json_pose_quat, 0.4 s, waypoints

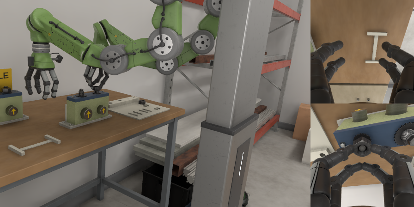R 527 53 156, 19 -3 -98, 14 99 0, 27, tips 19 -21 146, 18 22 146, -18 5 141, -18 -6 141. L 487 352 164, -1 0 -100, -100 -1 1, 70, tips 18 43 146, 18 -43 146, -18 -43 146, -18 43 147. Base. Camera -428 957 426, 54 -80 -25, -81 -58 9
{"right": {"position": [0.527, 0.053, 0.156], "rotation": [0.096, 0.069, 0.993, -0.008], "gripper": 0.027, "thumb": [0.019, -0.021, 0.146], "index": [0.018, 0.022, 0.146], "middle": [-0.018, 0.005, 0.141], "ring": [-0.018, -0.006, 0.141]}, "left": {"position": [0.487, 0.352, 0.164], "rotation": [0.002, 0.711, -0.703, -0.002], "gripper": 0.070, "thumb": [0.018, 0.043, 0.146], "index": [0.018, -0.043, 0.146], "middle": [-0.018, -0.043, 0.146], "ring": [-0.018, 0.043, 0.147]}, "base": [0.000, 0.000, 0.000]}

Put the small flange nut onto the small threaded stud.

{"right": {"position": [0.519, 0.042, 0.155], "rotation": [0.082, 0.509, 0.855, -0.052], "gripper": 0.012, "thumb": [0.018, 0.000, 0.138], "index": [0.017, -0.009, 0.133], "middle": [-0.018, -0.007, 0.135], "ring": [-0.018, 0.006, 0.135]}, "left": {"ring": [-0.018, 0.044, 0.147]}}
